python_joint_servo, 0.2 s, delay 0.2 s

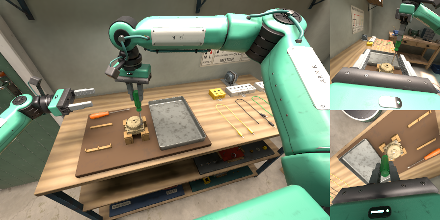R joints 112 21 -96 97 -70 89 -82, 547 -23 279, 1 0 -100, 40 92 0, 21. L joints 52 48 -47 93 148 -58 104, 618 152 258, 0 -100 2, -100 0 0, 75. Torso joints 585. Base. Camera 136 -20 582, 71 -19 -68, -26 -97 0
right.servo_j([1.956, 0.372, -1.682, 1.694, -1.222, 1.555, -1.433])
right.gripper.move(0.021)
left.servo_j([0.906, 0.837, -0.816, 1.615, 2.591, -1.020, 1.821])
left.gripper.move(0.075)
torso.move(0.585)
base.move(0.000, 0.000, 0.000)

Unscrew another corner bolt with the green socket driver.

right.servo_j([2.028, 0.354, -1.778, 1.684, -1.156, 1.489, -0.556])
right.gripper.move(0.000)
left.servo_j([0.905, 0.836, -0.816, 1.615, 2.591, -1.020, 1.820])
